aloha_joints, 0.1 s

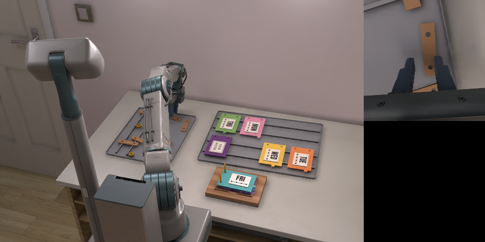R joints -22 64 -18 53 27 63 105, 728 203 45, 1 13 -99, 98 -22 -2, 28. Torso joints 499. Base. Camera -898 -452 1285, 75 28 -59, 31 -95 -6
[-0.389, 1.120, -0.319, 0.929, 0.466, 1.108, 1.836, 0.25, 0.499, 0.000, 0.000, 0.000]

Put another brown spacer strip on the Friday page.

[-0.383, 1.169, -0.318, 0.846, 0.468, 1.130, 1.857, 0.25, 0.499, 0.000, 0.000, 0.000]
